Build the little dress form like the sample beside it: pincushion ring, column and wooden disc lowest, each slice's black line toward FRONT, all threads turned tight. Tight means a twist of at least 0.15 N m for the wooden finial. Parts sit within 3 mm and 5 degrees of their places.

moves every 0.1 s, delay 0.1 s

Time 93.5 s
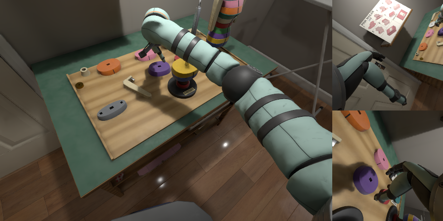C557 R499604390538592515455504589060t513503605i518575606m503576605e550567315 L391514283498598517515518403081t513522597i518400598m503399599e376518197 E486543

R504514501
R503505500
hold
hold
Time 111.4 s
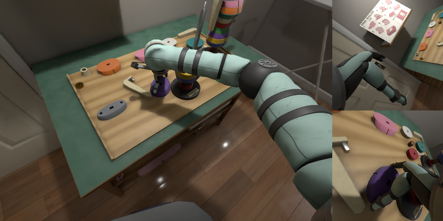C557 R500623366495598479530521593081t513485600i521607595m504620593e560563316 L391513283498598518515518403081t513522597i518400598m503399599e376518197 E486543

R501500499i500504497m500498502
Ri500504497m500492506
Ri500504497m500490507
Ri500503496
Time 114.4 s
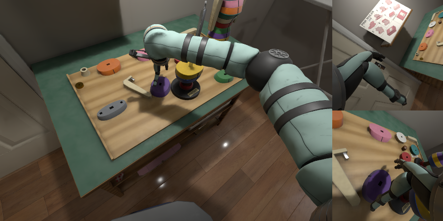C557 R499612366495598480530521593081t513485600i522620581m504617595e562557317 L391513283498598518515518403081t513522597i518400598m503399599e376518197 E486543

hold
R501498499
hold
Rt500495499i495487511m500484508
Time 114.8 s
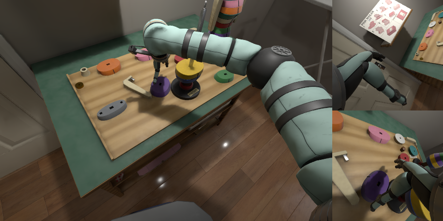C557 R499609366495598479530521593081t513485600i522620581m504620594e562556317 L391514283498598517515518403081t513522597i518400598m503399599e376518197 E486543

R502497498501498497500t500494497i495482515m500474509
R501496498501495493500t500498499i497481515
R500496498502492489500t500503501i499486510
R499497497503491486500t502504502i500490507
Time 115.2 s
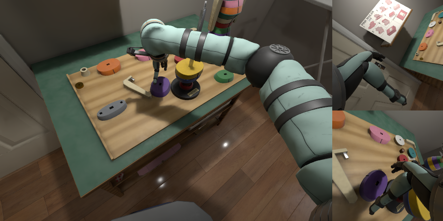C557 R500608365500598480527519594081t513480599i518604595m504597602e560555317 L391513283498598518515518403081t513522597i518400598m503399599e376518197 E486543

R499497497504490484500t501503501
R499498497504489483500t502501500
R500498497504491485500t501500500
R500499497504493488500t500499500i500499500
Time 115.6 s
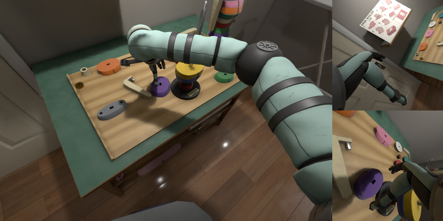C557 R500607365526596487516509598081t514485601i518595602m504594603e554553317 L391514283498598517515518403081t513522597i518400598m503399599e376518197 E486543

R500503498503496493500t498500500
R500505498501498497500
R501503499
R502501499
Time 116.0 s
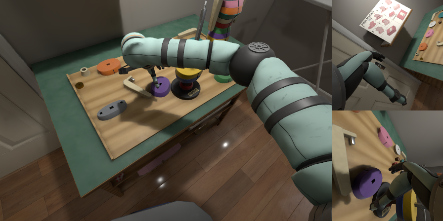C557 R500609364539592493510503599081t513485601i518594602m504594603e550554317 L391514283498598517515518403081t513522597i518400598m503399599e376518197 E486543

hold
hold
Ri501503499m500503501
Ri502510495m500510497
Ri503508496m500511496
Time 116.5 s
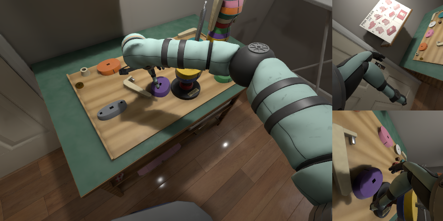C557 R500609364538592493510504599081t513485601i518594602m504595603e550554317 L391514283498598518515518403081t513522597i518400598m503399599e376518197 E486543

Ri502506496m500510496
Ri501506496m500507498
Ri501507495m500505498
Ri501507495m500504499
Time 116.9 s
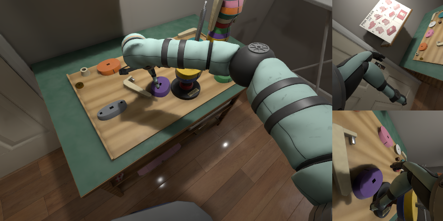C557 R500609364538592493510504599081t513485601i521605596m504609599e550554317 L391514283498598517515518403081t513522597i518400598m503399599e376518197 E486543

Ri501506495m500504499
Ri501506495m500503499
Ri501506494m500504498
Ri500506494m500504498
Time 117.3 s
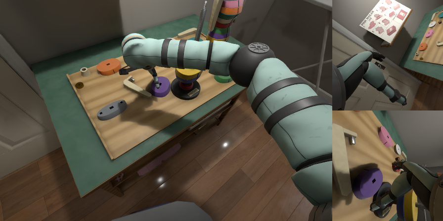C557 R500609364538592493510504599081t513484601i522613589m504613597e550554317 L391514283498598517515518403081t513522597i518400598m503399599e376518197 E486543

Ri500505494
R501500499i500505495m500503499
R501508499501500500500m500503499
R501517499
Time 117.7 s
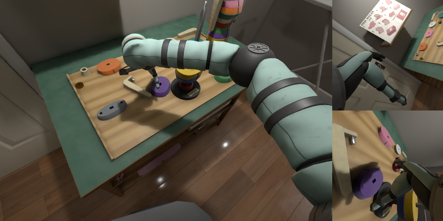C557 R500610365538592493510503599081t513484601i522620582m503618595e550555317 L391514283498598518515518403081t513522597i518400598m503399599e376518197 E486543

R501524500i500501499m500501499
R500526500i500501498
R501522499
R501515498i500502498
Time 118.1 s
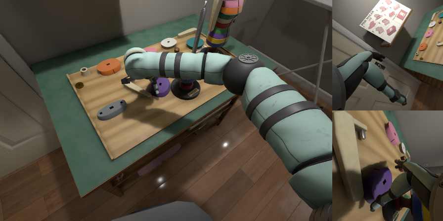C557 R500620365539592494510503599081t513485601i522621581m503619594e549560316 L391514283498598517515518403081t513522597i518400598m503399599e376518197 E486543

R501507499i501503496
Ri501502497
Ri500499500
Ri500498502
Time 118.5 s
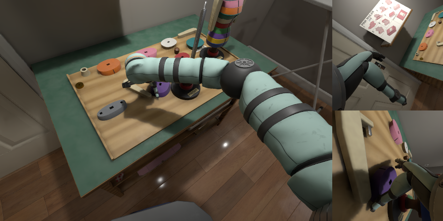C557 R500624365538592494510503599081t513484600i523623579m503620594e548563316 L391514283498598518515518403081t513522597i518400598m503399599e376518197 E486543

Ri499497504m500493504
Rm500490507
Rm500490506
Rm499490505
Rm499489505
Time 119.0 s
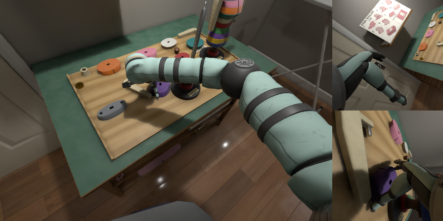C557 R500624365538592494510503599081t512484600i522620583m504611600e548563316 L391514283498598517515518403081t513522597i518400598m503399599e376518197 E486543

Rm500489504
Rm500489504
Rm500489503
Rm500489503
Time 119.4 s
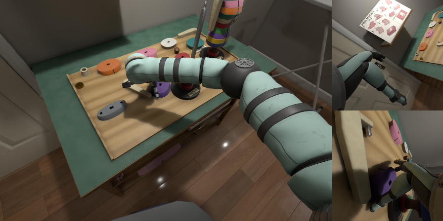C557 R500624365538592494510503600081t513483600i522619583m503602603e548563316 L391514283498598517515518403081t513522597i518400598m503399599e376518197 E486543

Rm501489503
Rm501489503
Rm502489503
hold
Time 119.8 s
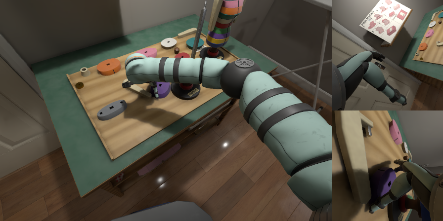C557 R500624365539592494510502600081t513481599i522619583m502598604e548563316 L391514283498598518515518403081t513522597i518400598m503399599e376518197 E486543

R501499500
R500499504500499500500
R499499508500497500500
R498499511499493500500
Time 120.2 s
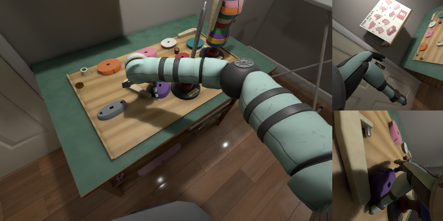C557 R499624366539592495509502600081t513480598i522619583m503596605e547563316 L391514283498598518515518403081t513522597i518400598m503399599e376518197 E486543

R498499512499489500500
R498499511500485500500
R499499510500483501500
R500499509500483501500
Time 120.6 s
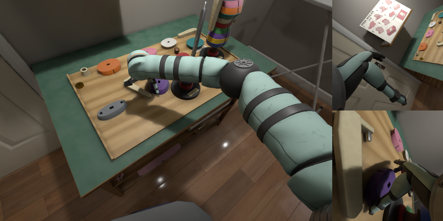C557 R498624371540592500494503600081t513480598i522619583m503596605e548563316 L391514283498598518515518403081t513522597i518400598m503399599e376518197 E486543

R500499508500483500500
R500499507500483500500
R500499507500483501500
R500499508499483501500
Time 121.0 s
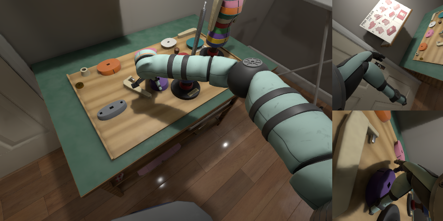C557 R497624375538592511468502595081t513479598i522619583m503595605e553563316 L391514283498598518515518403081t513522597i518400598m503399599e376518197 E486543

R501499508499483500500
R501499508500483500500
R500499507500483500500
R500499507500483500500
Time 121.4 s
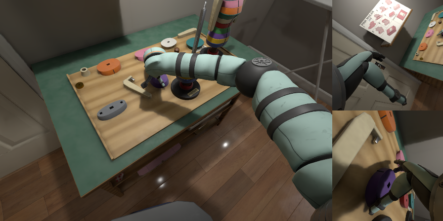C557 R497624379534592520445503583081t513479598i522619583m503595605e558562316 L391514283498598518515518403081t513522597i518400598m503399599e376518197 E486543

R501499508500483501500
R501500508500484501500e503497500
R500500507499485500500e500497500
R501499507499487500500
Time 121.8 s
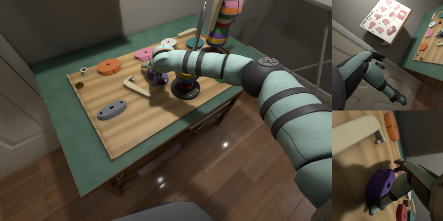C557 R496624383529592527427502569081t513479598i522619583m503595605e561562316 L391514283498598518515518403081t513522597i518400598m503399599e376518197 E486543

R501499505500489500500
R501500503500492500500
R501500502500495500500
hold
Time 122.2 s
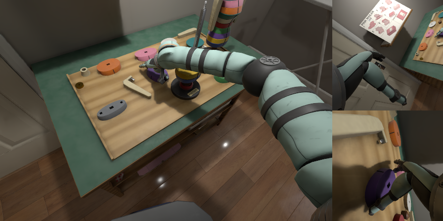C557 R496624386523592532415502553081t513479598i522619583m503595606e561562316 L391514283498598517515518403081t513522597i518400598m503399599e376518197 E486543

R501499500500499500500
hold
R501500499
Rt500504502m500495501
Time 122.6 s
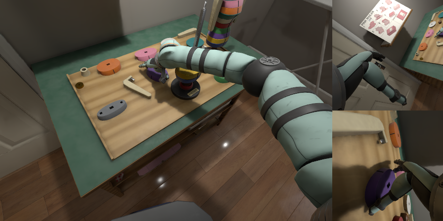C557 R496624387522592533414502551081t513479598i522619583m504595606e561562317 L391514283498598518515518403081t513522597i518400598m503399599e376518197 E486543

R501499499t500501501m500498501
R501498499t500499500m500501500
Rt500498499i500501498m500502499
Rt500498498i500502497m500502498
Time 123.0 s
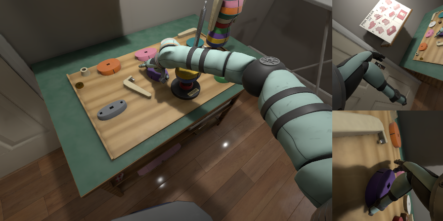C557 R496624386522592533414502551081t513478598i522619583m503596606e561562316 L391514283498598517515518403081t513522597i518400598m503399599e376518197 E486543

Rt500497497i500503496m500503498
R501496498t500494494i498499501m500508493
R501488498t500494494i497494506m500513488
R501480499t499495495i497492508m500510490
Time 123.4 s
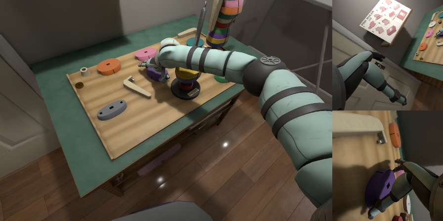C557 R496623386522592533414503551081t514473593i521620581m503601601e562561316 L391513283498598517515518403081t513522597i518400598m503399599e376518197 E486543

R501474499i498493506m500508492
R501471499i499495503
R501476498t500499499i499497502m500502498
R501482499i499498501
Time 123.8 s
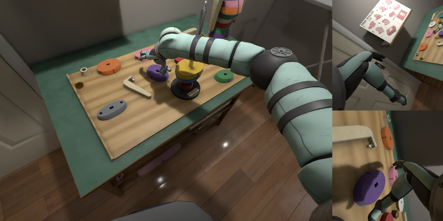C557 R496612386522592533414502551081t512470590i518611589m503611591e564556317 L391513283498598518515518403081t513522597i518400598m503399599e376518197 E486543

R501490499
hold
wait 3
Ri500499501m500498501
Rt500504504i498495505m500486505
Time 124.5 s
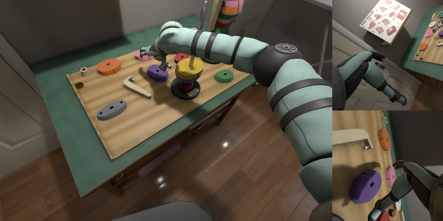C557 R496609386522592533414503551081t513469589i518610590m503611591e564554317 L391513283498598517515518403081t513522597i518400598m503399599e376518197 E486543

Rt502510509i497487510m500450502
Rt501516512i496482512m501433482
Rt502515510i497484509m502446468
Rt499511506
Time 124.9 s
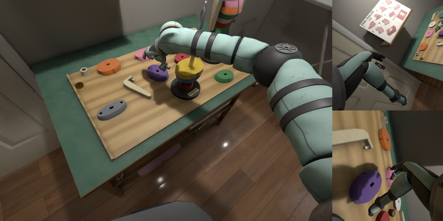C557 R496609386522592533414503551080t514481599i514596601m504552586e564554317 L391513283498598517515518403081t513522597i518400598m503399599e376518197 E486543

hold
Rm500498495
Rm500499497
hold
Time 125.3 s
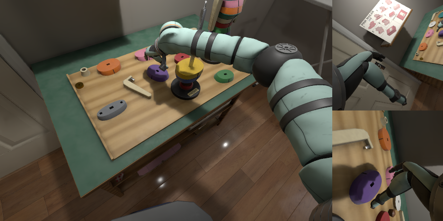C557 R496609386522592533414503551062t513489603i513589603m505537564e564554317 L391513283498598517515518403081t513522597i518400598m503399599e376518197 E486543

Rt500503501i500496501
R499498499499503501500t500508501i500489498
R496497498498508502500t500511498i500482489
R493496497498513503500t500512492
R492496496498517505500t500512487i500497494
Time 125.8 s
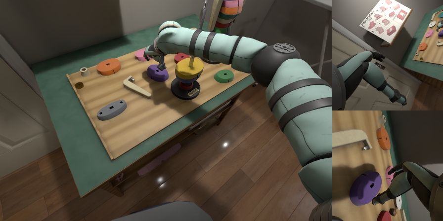C557 R495609386523593530417502556047t513497604i513576601m505537563e563554317 L391513283498598517515518403081t513522597i518400598m503399599e376518197 E486543

R491495496498521506500t500507493i500501500e484496501
R491494496497523507500t499504501i500494498m500500499
R492493497498524507500t499499500i500498498m500499500
R494493497499524507500t500502499i500498500m500500499
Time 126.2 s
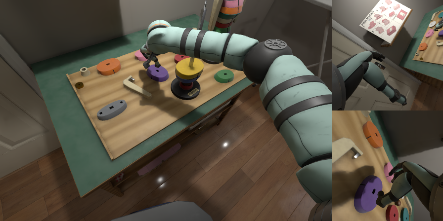C557 R491608384522596519437499578033t513508595i513570594m505537562e557552318 L391513283498598517515518403081t513522597i518400598m503399599e376518197 E486543

R496492497500524508500t500508497i500496501m500500498
R498491498500525508500t500499497i500501499m500501500
R499491498500525508500t500498500i500501499m500500501
R501490499501524507500t500495500i500504499
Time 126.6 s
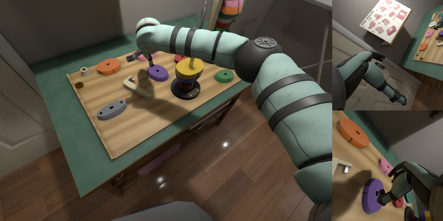C557 R488605384517598512466494594027t513512594i513567594m505537561e551551317 L391513283498598517515518403081t513522597i518400598m503399599e376518197 E486543

R503490499503524507500t500499498i500502499
R505491499504524507500e488495499
R506493499504524507500
R508496499504524507500
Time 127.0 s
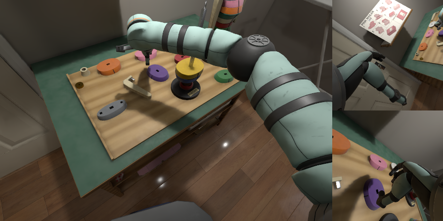C557 R488602383510599509503490599032t513508593i513570592m505537562e547550317 L391513283498598517515518403081t513522597i518400598m503399599e376518197 E486543

R509502499504524506500
R509507499505523505500
R509511499505520504500
R508514499504516503500
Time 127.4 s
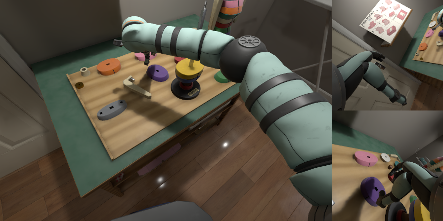C557 R492603384504599514544486589032t513509591i513570592m505537562e543551316 L391513283498598517515518403081t513522597i518400598m503399599e376518197 E486543

R506514499503511502500
R504512499502506501500
R503507498501503501500
R501502498
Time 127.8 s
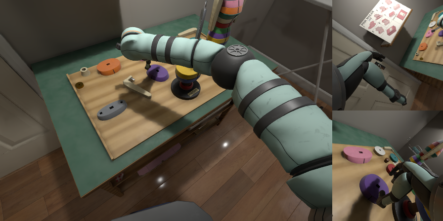C557 R494608384504598518559484579032t513509591i513570592m505537562e540555315 L391513283498598517515518403081t513522597i518400598m503399599e376518197 E486543

R501499499
hold
Ri502498501m500496499
Ri503496503m500499503
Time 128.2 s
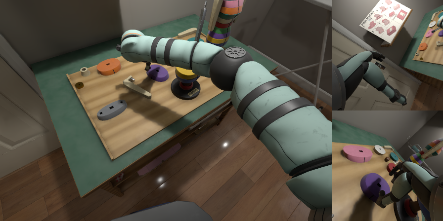C557 R494610384503598518560484578032t513509591i513570592m505537562e539556315 L391513283498598518515518403081t513522597i518400598m503399599e376518197 E486543

Rm500502506
Ri504503502m499502506
Ri504509501m499502506
Ri503509501m500503506
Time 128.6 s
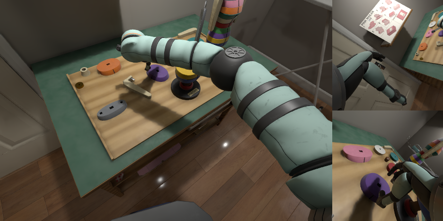C557 R494610384503598518560484578031t513509591i517569595m504537568e539556315 L391513283498598517515518403081t513522597i518400598m503399599e376518197 E486543

Ri501509500m500503506
Ri500509499m500504506
Ri500509499m500504506
Ri501507499m500504506
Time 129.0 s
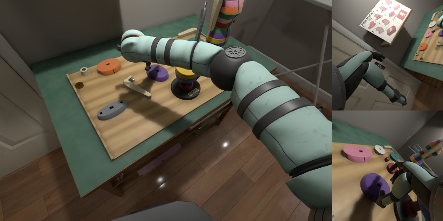C557 R494610384503598518560484578039t513509591i519581595m504540576e539556315 L391513283498598517515518403081t513522597i518400598m503399599e376518197 E486543

Ri501505500m500505506
Ri500504500m500505505
Rm500506505
Ri500503500m500506505
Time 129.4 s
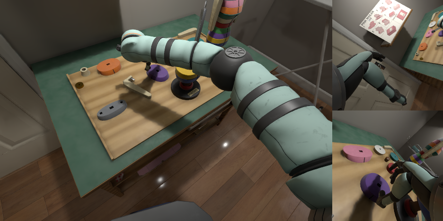C557 R494610384503598518560484578046t513509591i520588595m504546583e539556315 L391513283498598517515518403081t513522597i518400598m503399599e376518197 E486543

Rm500506505
Ri500503500m500507505
Rm500507504
Ri500502500m500507504
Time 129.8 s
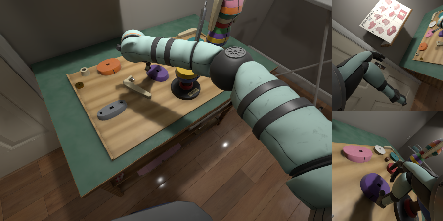C557 R494610384503598518560484578051t513509591i520591595m504554589e539556315 L391513283498598517515518403081t513522597i518400598m503399599e376518197 E486543

Ri500502500m500508504
Rm500508503
Ri500502500m500508503
Ri500502500m499509502
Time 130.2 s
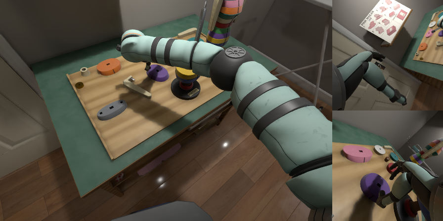C557 R494610384503598518560484578056t513509591i520593595m504563594e539556315 L391513283498598517515518403081t513522597i518400598m503399599e376518197 E486543

Ri500502500m499509502
Ri500502500m500509502
Ri500502500m500509501
Ri500502500m500509501
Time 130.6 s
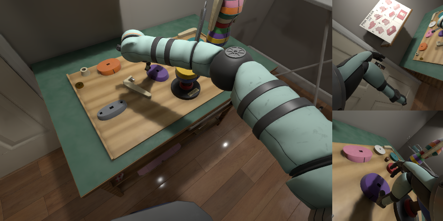C557 R494610384503598518560484578064t513509591i520596595m504575597e539556315 L391513283498598517515518403081t513522597i518400598m503399599e376518197 E486543

Ri500502500m500510500
Ri500502500m500510500
Ri500502500m500509500
Ri500502500m500506500
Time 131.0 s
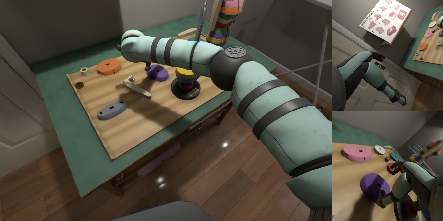C557 R494610384503598518560484578072t513509591i520599595m504587597e539556315 L391513283498598517515518403081t513522597i518400598m503399599e376518197 E486543

Ri500503499m500505500
Ri501505498m500507501
R502504499i501505498m500506501
R502512499i501504499m500506501
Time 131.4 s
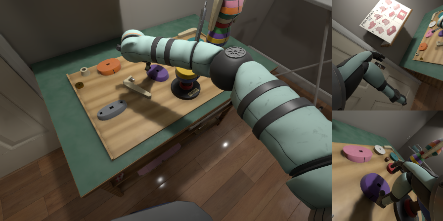C557 R494610384503598518560484578078t513509591i520603594m504595598e539556315 L391513283498598518515518403081t513522597i518400598m503399599e376518197 E486543

R502519499i500504499m500506500
R502523499501500500500i500504498m500506500
R502523498i500504498m500506500
R501519498i500504497m500506500
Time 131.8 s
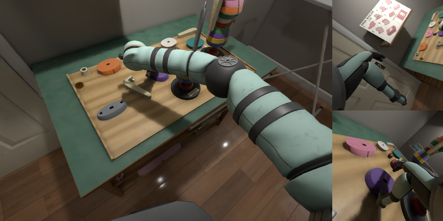C557 R494618384503598518560483578081t513509591i521608592m504602599e538561314 L391513283498598517515518403081t513522597i518400598m503399599e376518197 E486543

R501516498i500504498m500506499
R502511499i500503498m500506499
R501506499i500502498m500506498
Ri500501499m500506498
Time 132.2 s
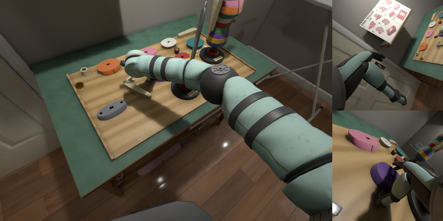C557 R494626384503598519560483578081t513509591i521613589m504611598e535565313 L391513283498598518515518403081t513522597i518400598m503399599e376518197 E486543

Rm500506497
Rm500506497
Ri500498502m500497502
Ri498493507m500483509
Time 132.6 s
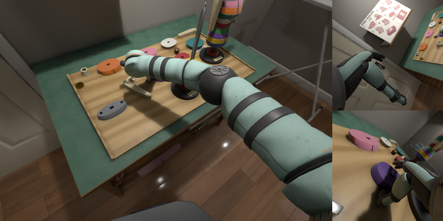C556 R494626384503598518560483578081t512510591i521614588m504619594e535565313 L391514284498598518515518403081t513522597i518400598m503399599e376519197 E486543

Ri498492507m500482510
Ri498483510m499481508
R502502499i499483510m499480506
Ri499482508m499480505
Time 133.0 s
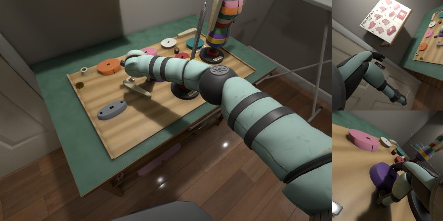C556 R494626384503598519560483578079t512509591i519601598m503601604e535565313 L391514284498598518515518403081t513522597i518400598m503399599e376519198 E486543

Ri500481507m499480504
Rm499480504
Ri500486505m499480503
Rm500480503
